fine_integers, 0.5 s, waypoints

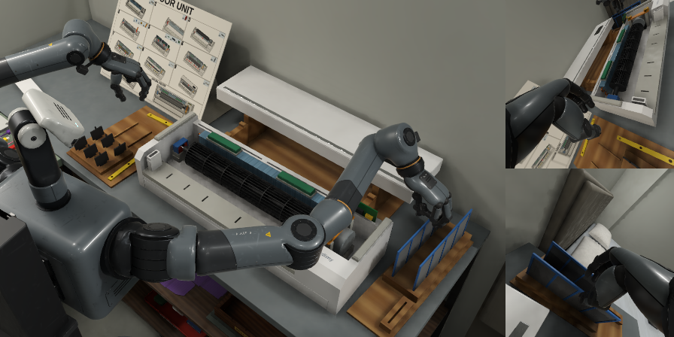R 600 -641 158, -3 -8 -100, -17 -98 8, 32, tips 17 23 124, 26 71 124, 6 70 125, -13 40 66. L 515 209 255, 3 0 -100, -66 75 -2, 35, tips 17 -21 124, 26 -73 125, 6 -73 124, -13 -41 66. Base. Camera -378 -718 1165, 62 37 -69, 51 -86 0
60030,-64073,15832,30469,-2705,-405,3157,1709,2256,12393,2572,7091,12417,560,7034,12473,-1312,4042,6650,51504,20898,25528,-10997,29096,-176,3535,1667,-2073,12408,2586,-7257,12482,560,-7259,12437,-1313,-4050,6645,0,0,0

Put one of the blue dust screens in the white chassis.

60133,-64245,15432,30401,-2689,-335,3188,1704,2264,12393,2570,7095,12415,560,7028,12477,-1323,4041,6660,51457,21025,25492,-10989,29096,-157,3560,1725,-2071,12357,2626,-7284,12488,560,-7336,12416,-1335,-4050,6560,2,-3,0
